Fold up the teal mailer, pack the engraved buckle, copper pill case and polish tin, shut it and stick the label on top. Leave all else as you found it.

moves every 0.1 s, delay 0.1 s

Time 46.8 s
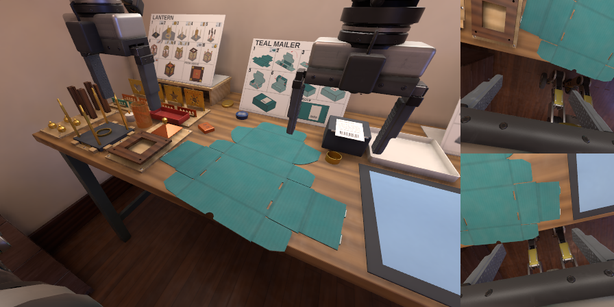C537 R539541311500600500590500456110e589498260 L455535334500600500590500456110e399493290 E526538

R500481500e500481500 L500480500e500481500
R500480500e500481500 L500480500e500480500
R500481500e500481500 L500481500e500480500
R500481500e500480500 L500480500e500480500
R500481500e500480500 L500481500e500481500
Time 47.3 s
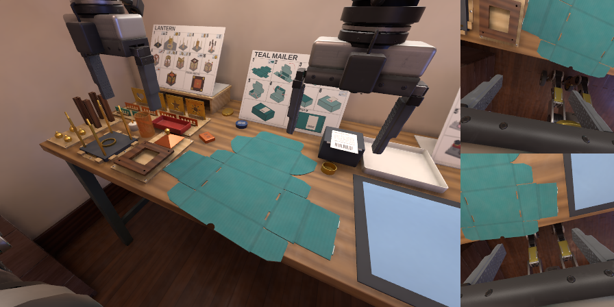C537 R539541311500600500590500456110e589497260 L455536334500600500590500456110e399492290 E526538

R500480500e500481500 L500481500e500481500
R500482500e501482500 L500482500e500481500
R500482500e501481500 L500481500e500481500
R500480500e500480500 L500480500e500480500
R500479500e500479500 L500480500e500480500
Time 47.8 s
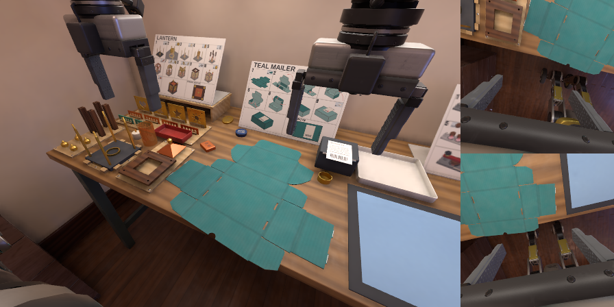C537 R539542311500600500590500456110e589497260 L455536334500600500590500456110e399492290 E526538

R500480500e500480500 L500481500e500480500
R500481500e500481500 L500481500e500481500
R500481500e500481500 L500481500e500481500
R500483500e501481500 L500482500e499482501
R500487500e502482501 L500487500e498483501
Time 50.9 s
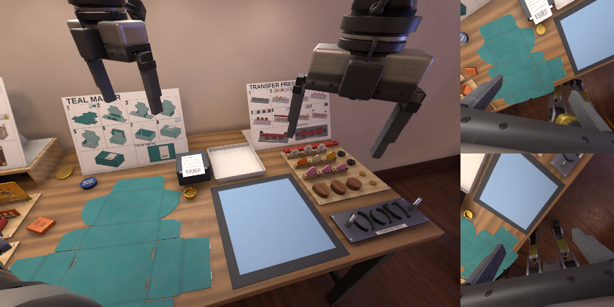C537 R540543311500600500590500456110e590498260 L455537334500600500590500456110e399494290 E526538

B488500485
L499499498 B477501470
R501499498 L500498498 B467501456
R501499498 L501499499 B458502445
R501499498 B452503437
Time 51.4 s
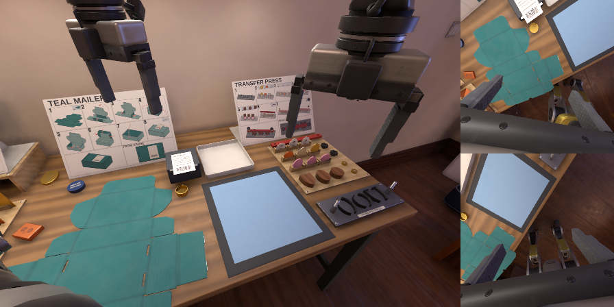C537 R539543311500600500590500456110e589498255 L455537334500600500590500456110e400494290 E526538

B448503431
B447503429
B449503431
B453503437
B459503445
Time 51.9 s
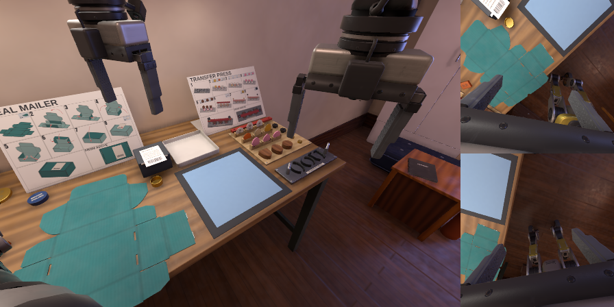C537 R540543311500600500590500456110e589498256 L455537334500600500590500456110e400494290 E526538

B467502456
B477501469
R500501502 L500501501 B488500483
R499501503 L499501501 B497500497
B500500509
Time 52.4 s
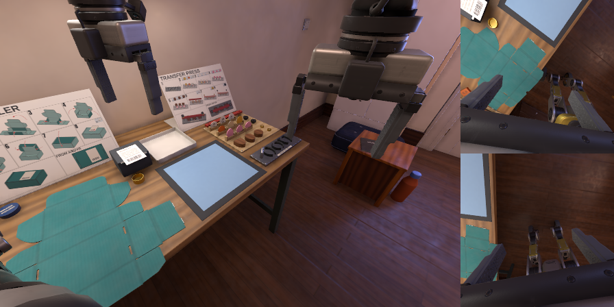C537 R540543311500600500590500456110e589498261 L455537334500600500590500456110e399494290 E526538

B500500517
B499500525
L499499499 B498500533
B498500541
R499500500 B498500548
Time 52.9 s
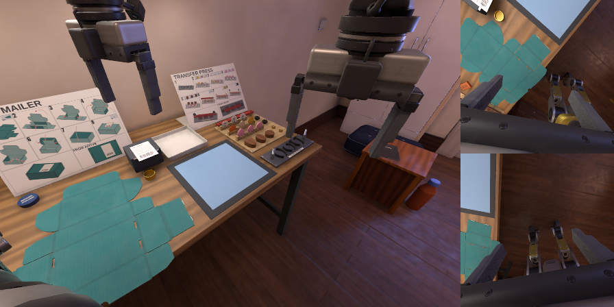C537 R539543311500600500590500456110e588498262 L455537334500600500590500456110e397494288 E526538

B498500555
B498499561
L499500500 B497499566
B497500570
B497500574
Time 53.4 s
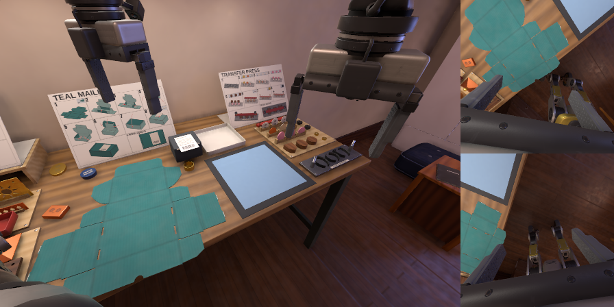C537 R539543311500600500590500456110e589498260 L455537334500600500590500456110e399494290 E526538

R499500500 B497500577
B497500579
L500500499 B498500580
B498500580
B497500579
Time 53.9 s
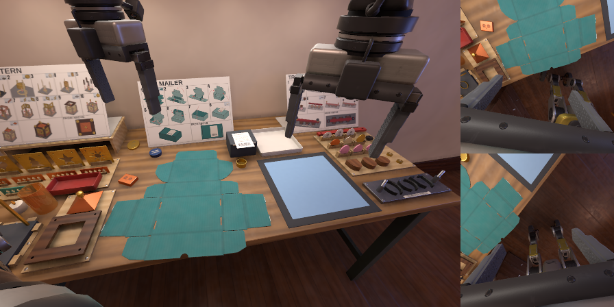C537 R539543311500600500590500456110e589498260 L455537334500600500590500456110e399495290 E526538

B497500577
B497499574
B497499570
B498500565
B498500560
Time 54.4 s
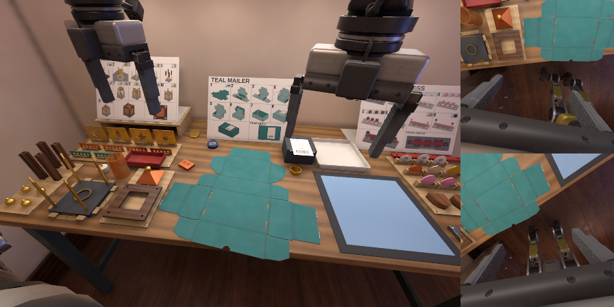C537 R539543311500600500590500456110e589498260 L455537334500600500590500456110e399495290 E526538

B498500555
B498500548
L501500500 B499500540
R501500500 B499500533
B499500525
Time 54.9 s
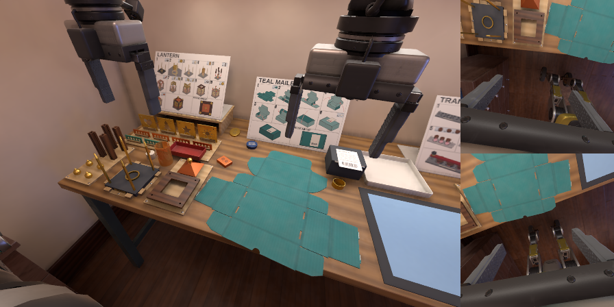C537 R539543311500600500590500456110e589498260 L455537334500600500590500456110e399495290 E526538

B499500516
R501500500 L501499500 B500500507
R501500500
hold
hold
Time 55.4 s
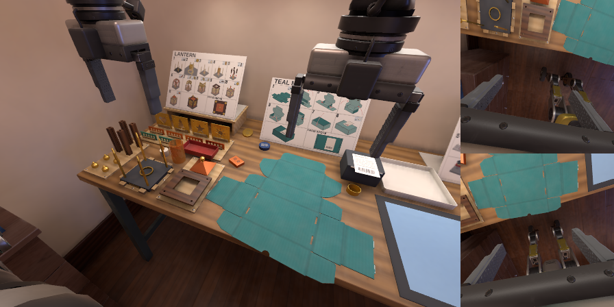C537 R539543311500600500590500456110e589498260 L455537334500600500590500456110e399494290 E526538

hold
E496502
E477511
E448523
E424534
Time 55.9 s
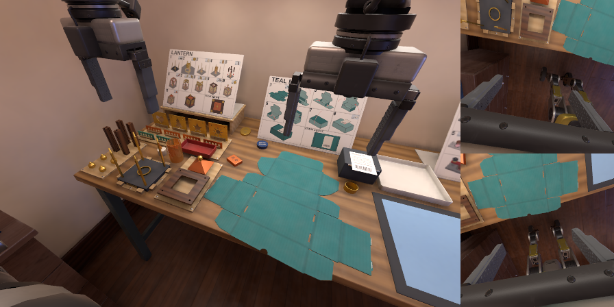C538 R535543313500600500592500461110e588498265 L449537332500600500592500461110e396494285 E523539

E419537
E436529
hold
hold
hold
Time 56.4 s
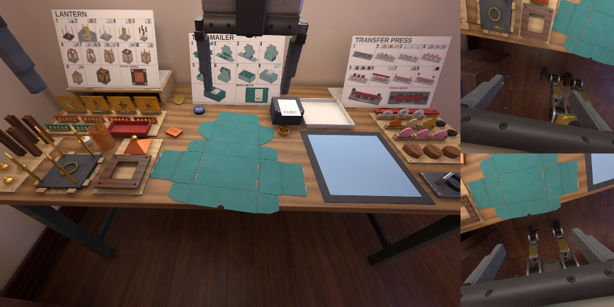C547 R505539321500600500600500493110e571495293 L418534310500600500600500494110e383491248 E504548

hold
hold
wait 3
L498501501500499499500
L495502501501498499500
L492503502502496498500
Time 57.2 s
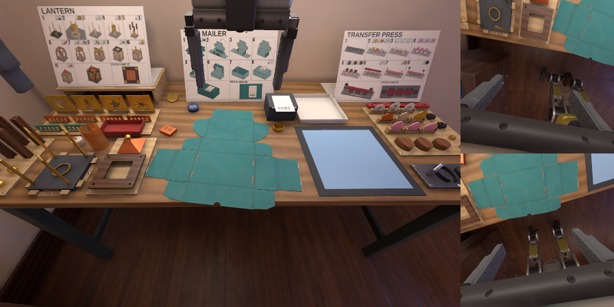C547 R504539322500600500600500494110e570495294 L417534310501600500600499496110e382492247 E503548

L489504503502495497500e495506493
L485506504503494496500e495508492
L483508505503493496500e492513491
L481511506503492495500e491516492
L480514507504491494500e490518491
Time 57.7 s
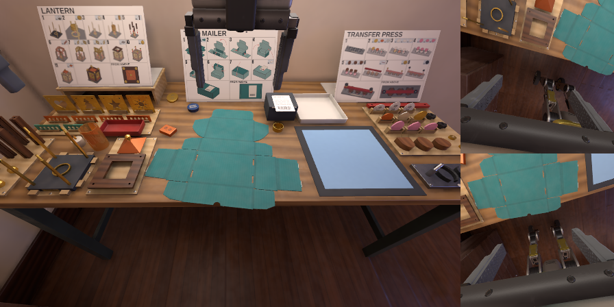C547 R504539322500600500600500494110e570495294 L409537312507600506599492507110e379498243 E503548

L480517507504490493500e490521491
L480520508503490493500e490524493
L482524509503491492500e490528495
L485528511503491492500
L489531513503492492500
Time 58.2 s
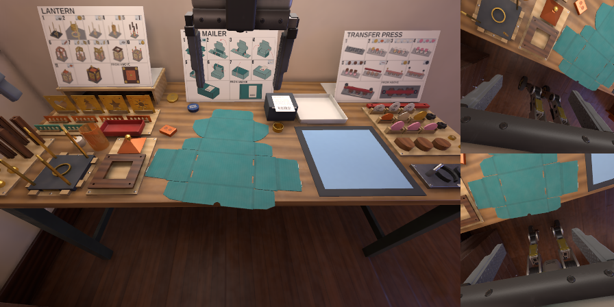C547 R504539322500600500600500494110e570495294 L399547316519597514595478522110e374509240 E503548

L494534515502493492500e494532504
L499536518501495493500e495535509
L505537520501496493500e497531514
L511537522501497494500e500530517
Re500500500 L518537524501500496500e503529521
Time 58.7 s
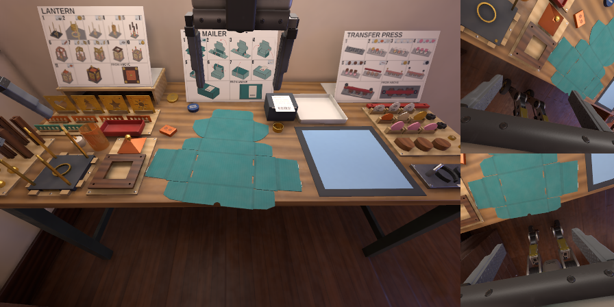C547 R504539322500600500600500494110e570495294 L398568326533592520587462533110e371530246 E503548

L524535526501501497500e505525526
L529531528502503498500e507520528
L532530526501504500500e509515529
L534525526502505502500e511511531
L536522526503507503500e513508532
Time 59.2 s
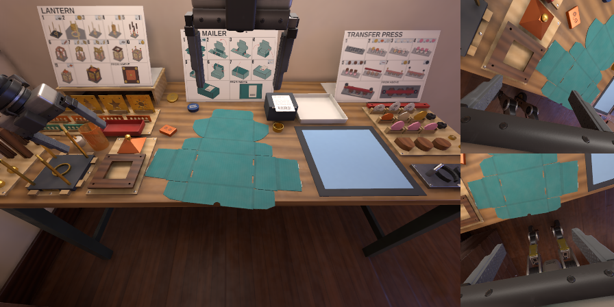C547 R504539322500600500600500494110e570495294 L411585340537591520586458529110e375540258 E503548

L535518525503507505500e515504533
L533513524504507507500e516499532
L531510523505508508500e516496529
L528507521505508508500e517491529
L524504521505507509500e517489526
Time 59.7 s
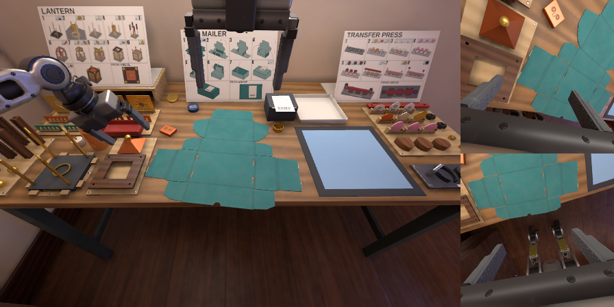C547 R504539322500600500600500494110e570495294 L432595355529593522594468511110e385540279 E503548

L519501520506507510500e517487524
L516499518506507510500e515486519
L513497517507506509500e514484517
L510496515506506509500e512485513
L507495514505505509500e512487512
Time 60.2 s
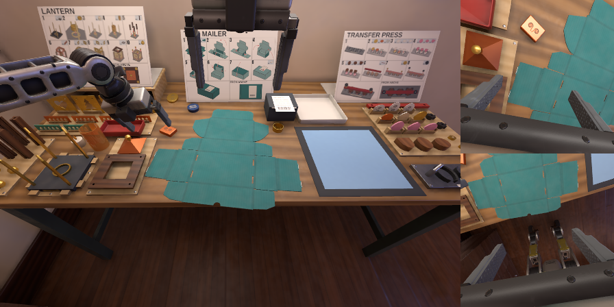C547 R504539322500600500600500494110e570495294 L441595364516594529599484497110e392533289 E503548

L505495512505504507500e511488509
L503495510504503506500e508488506
L502495508503502505500e507490505
L502496506503502504500e505495504
L501498503e503497503
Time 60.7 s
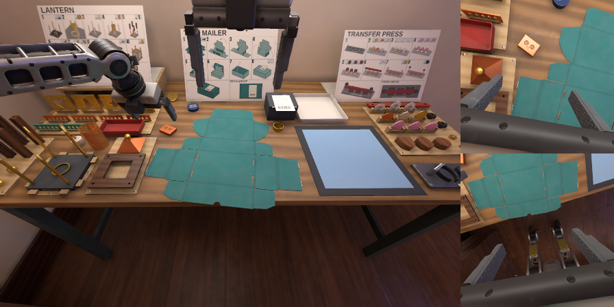C547 R504539322500600500600500494110e570494294 L443591371505593536599499489110e398526294 E503548

L500500501
hold
hold
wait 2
R499500500
R496501499499501502500
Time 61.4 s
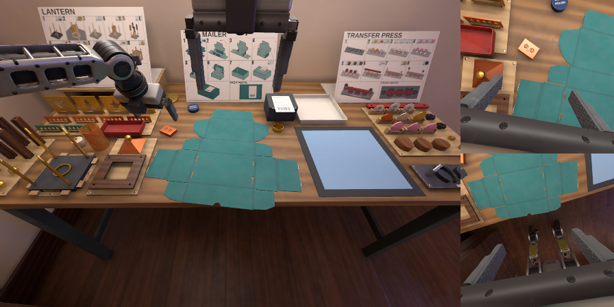C547 R504540322500600500600500494110e570495294 L444592371505593537599500488110e399527294 E503548

R492502498498502505500
R488503496497503507500
R483503494496505509500
R477503493495506512500e501505501
R474502492493508515500e502505501
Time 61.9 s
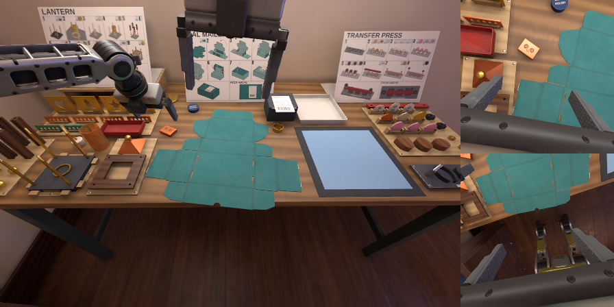C547 R497541319487599495598512488110e571498295 L444592371505593537599500488110e399527294 E503548

R471499490491510517500e503508503
R467496489489511518500e503511505
R464493489486513520500e503513505
R462488489484515522500e504514505
R462483491481517523500e504515505
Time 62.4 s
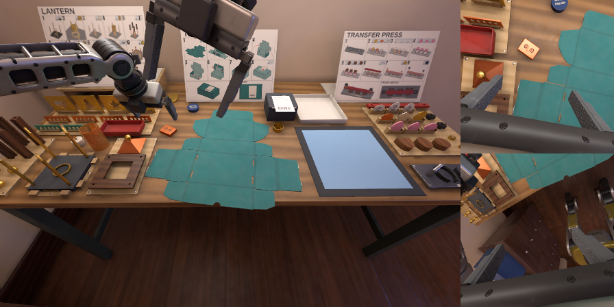C547 R481539314456588483587536465110e572502297 L444591371505593537599500488110e399527294 E503548

R463477493477518523500e504516505
R465471497474520523500e504518505
R469467503471521524500e505519505
R474463510468522524500e506519504
R479461517464523524500e505520504
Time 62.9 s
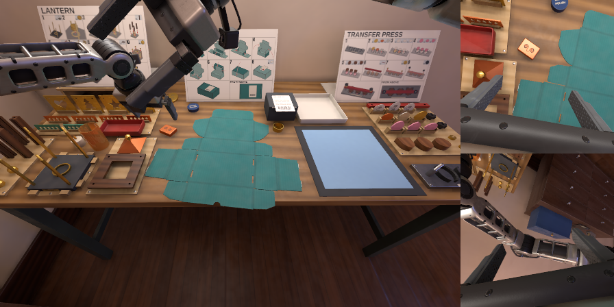C547 R460524313413544476542537417110e574512300 L444591371505593537599500488110e399526294 E503548

R486462525461523524500
R494464534459523524500
R502470542457522523500
R509477548455522523500
R516488554453522523500
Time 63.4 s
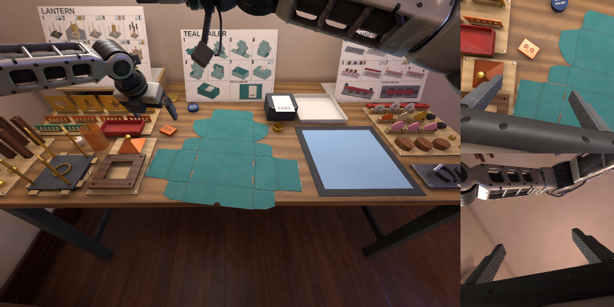C547 R456505331401492506497469405110e577524302 L444591371505593537599500488110e399527294 E503548

R523499557453522523500
R530512557453522522500
R534524555453522522500
R537536550454522521500
R539546543456523520500
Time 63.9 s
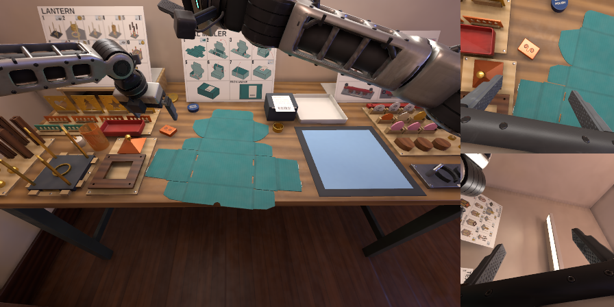C547 R471510361422483560498404471110e579537301 L444591371505593537599500488110e399527294 E503548

R541555535456523519500e504521496
R547563529455524519500e507516495
R556568523455527521500e510513494
R561568516456530523500e515510492
R562562509460530522500e516506492
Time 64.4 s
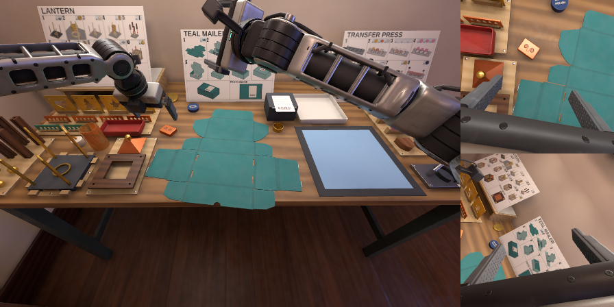C547 R495540377455521587536415539110e583545298 L444591371505593537599500488110e399526294 E503548

R559556501465530520500e516503492
R554552493468530518500e514504492
R549547487471530516500e513504492
R544541483475528514500e513503492
R540535480478526511500e511502493
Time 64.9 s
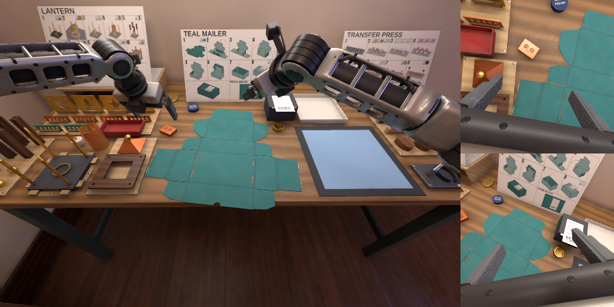C547 R529573375488569571589475539110e593548292 L444591371505593537599500488110e399526294 E503548

R535530479480524509500e510502493
R529525479483522507500e508503494
R524521481485519506500e507501495
R520516483488516504500e506500496
R516512486490513503500e505499497
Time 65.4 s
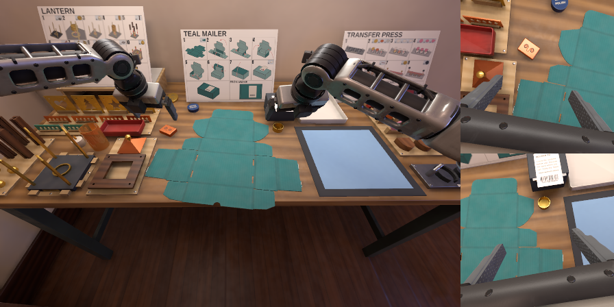C547 R546588364501588547600498502110e598550289 L444592371505593537599500488110e399527294 E503548

R511509488492510502500e503500498
R508505492495506501500
R504503496498503500500
hold
hold
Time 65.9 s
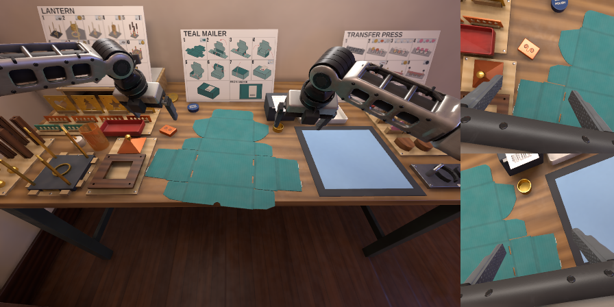C547 R550591359505593537599500488110e599550288 L444591371505593537599500488110e399526294 E503548

hold
hold
R500508503 L500509503
R501519507500500501467 L501520507500500500467
R501534512 L502533511
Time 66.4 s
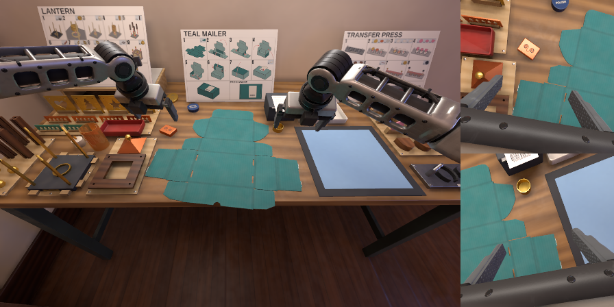C547 R551595360504593537599500488106e598551288 L444596373505593537599500488110e400529296 E503548

R502544514500500500460 L502543513500500501460e516519511
R501547510500500500460 L501546510500500501460e516520510
R501543505500500500460 L500542505501500500460e512520507
R500533501500500500462 L500533501501500500460e508516503
R500523500 L500523500500500500470e507511503
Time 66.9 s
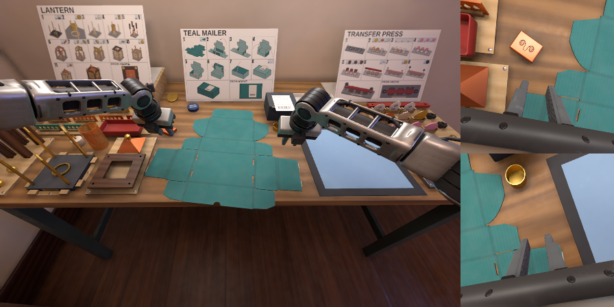C547 R551617365504593537599500488012e594559288 L444616377504593537599500488016e406537300 E503548

R500512500 L500512500
R500504500
hold
hold
R500504499 L500507500
R500509499 L500515499
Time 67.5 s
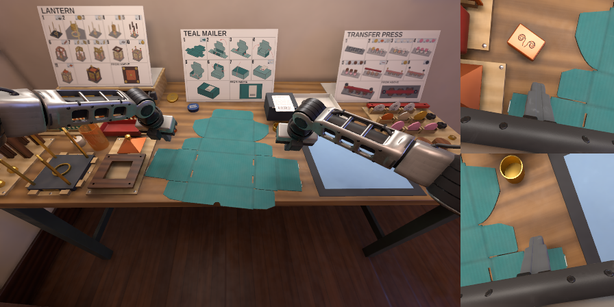C547 R551621365504593537599500488000e592561288 L444621377504593537599500488000e408540300 E503548

R500513500 L500520499
R500514500 L500520497
R500515498 L499512490
R499513496 L498504481500498500500
R498508493500499500500 L498505469499496500500
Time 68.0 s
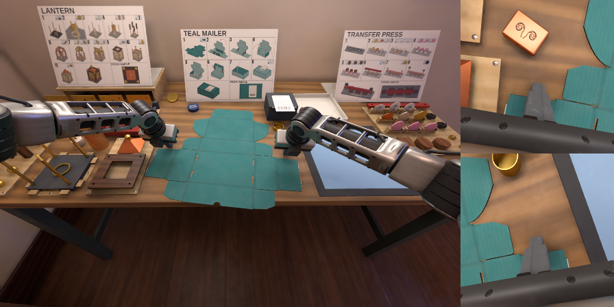C547 R551629364504593537599500488000e591565286 L444629375504592538599500489000e407544299 E503548

R498504487500498500500 L498505460499495500500
R498504478499495500500 L498505455498494500500e478494485
R498504471498493500500 L498505454498494500500e481494486
R499504469498492500500 L498505454498494500500
R499504470497491500500 L498505455498494500500
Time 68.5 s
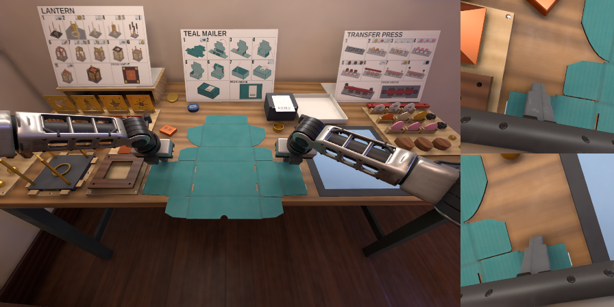C547 R550629355501592539600500496000e599566280 L443629354500592539600500499000e395541291 E503548

R499504475497493500500e513497491 L498505461498495500500
R499504482497495500500 L498505469498496500500
R499504488497497500500 L499505481
hold
hold
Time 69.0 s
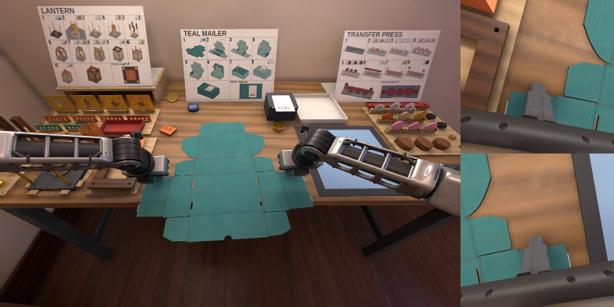C547 R550629347497592539600500506000e603564278 L443629341498592539600500505000e391542286 E503548

R500504496
hold
R500503497 L499503495
R500497500 L500497499
R499489500 L502489505497502500500
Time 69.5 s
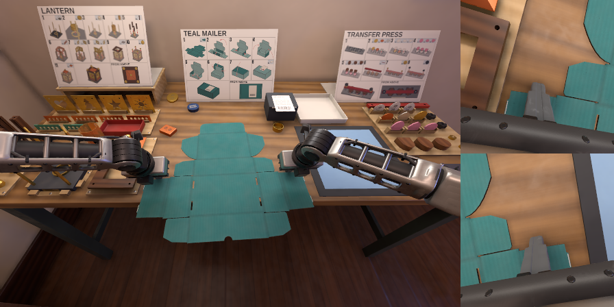C547 R550629347497593537600500506000e603564278 L443628341498593538600500505000e391541286 E503548

R493483492 L512482514494513501500
R486486477 L523483517491525502513
R478491461500497498500 L532489516492535502500e521488521
R470495450499493497500 L537495513495540502514e524493521
R466498445498490496500 L539499510497542502500e526499520
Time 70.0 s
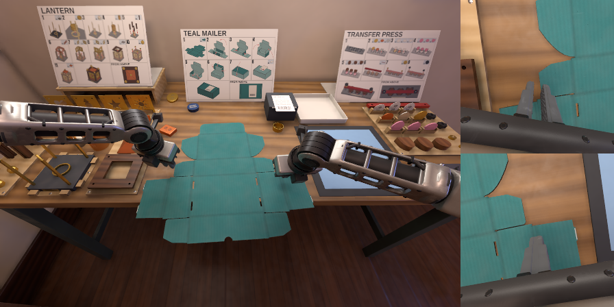C547 R540622331498593537599498511000e604564276 L456622348510597524590501457023e400536295 E503548

R465501444498489496500 L539501510498543502510
R465502444499488496500 L539502510498543501500
R464502444499488496500e478515508 L539502509499542501509
R464502445498488495500 L537502508499541502500
R466502447498488495500 L533504508499537502508
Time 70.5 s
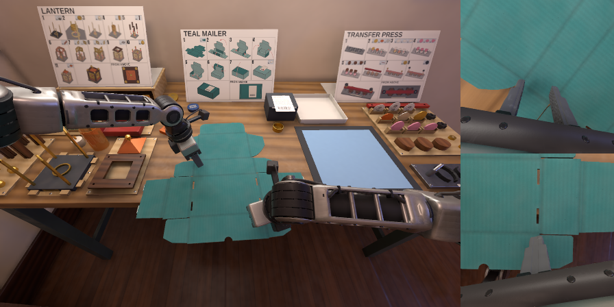C547 R522623303497594534595491531000e597570278 L476622353520598509538501408042e413539303 E503548

R470504453500490496500 L523510505500525501500
R476508464503492497500 L512515502500513500500
R485519482510496499500e481514497 L504516501500506500500
R493530500517498500500e491511493 L501515501
R498530511517499501500e497508492 L500509501
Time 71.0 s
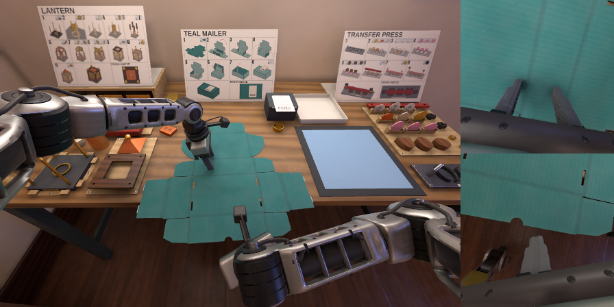C547 R509629285498590544589482543000e581581279 L485628355521598501505500400049e427546307 E503548

R499523515513500501500 L499508500500499500503
R499502515508500501500
R499480511
R500465510501500500500 L499508500500500500500
R500458513502500500500e499486515
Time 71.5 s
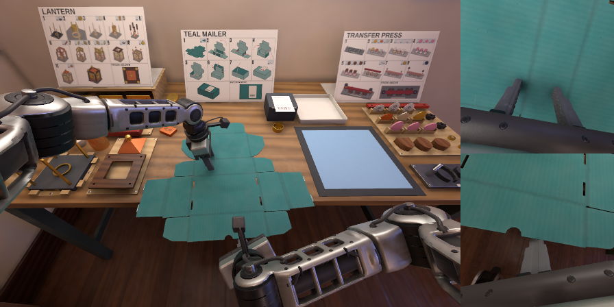C547 R509630291497581558589475539000e580583278 L484629356521598501506500400051e427547307 E503548

R499462515
R498467516
R498469518500500500500
R498469520499500500500
R498468523498500500500e499482514
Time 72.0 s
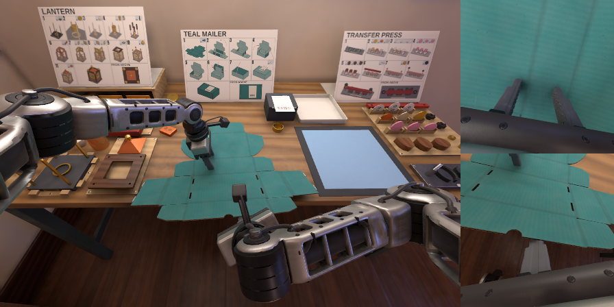C547 R508611298496581559589475539000e579576285 L484629356521598501506500400052e427547307 E503548

R498469525498500500500e499480515
R499473525497500499500
R499477525496500499500
R499476531494500500500e502475513
R498473537493500500500e502468516
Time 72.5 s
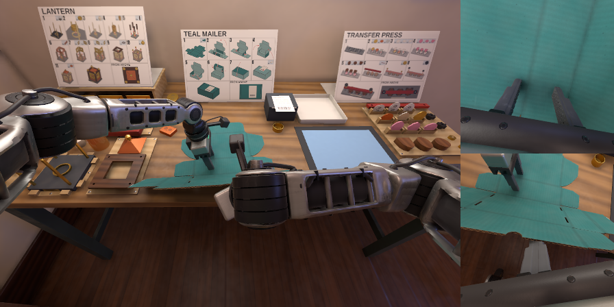C547 R508596310497584554588477541000e579567291 L485629356521598501506500400052e427547307 E503548

R498477533494500500500e500475512
R499484524495500500500e499484507
R499491513
hold
R500499501
